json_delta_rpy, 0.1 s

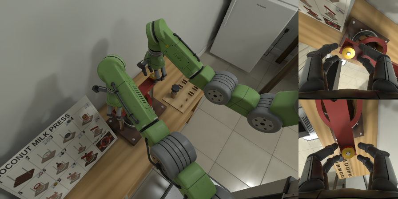R 604 -179 245, 0 0 -100, 98 -20 0, 48, tips 18 -32 147, 18 32 146, -18 31 147, -18 -32 147. L 601 57 244, 0 0 -100, 44 -90 0, 49, tips 19 33 146, 18 -33 146, -18 -34 146, -18 32 146. Base. Camera 293 300 928, 30 -45 -84, -78 -62 5

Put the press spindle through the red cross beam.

{"right": {"position": {"x": 0.3, "y": -0.5, "z": 8.9}, "grip": 0.37}, "left": {"position": {"x": 0.3, "y": -0.5, "z": 8.8}, "grip": 0.40}}
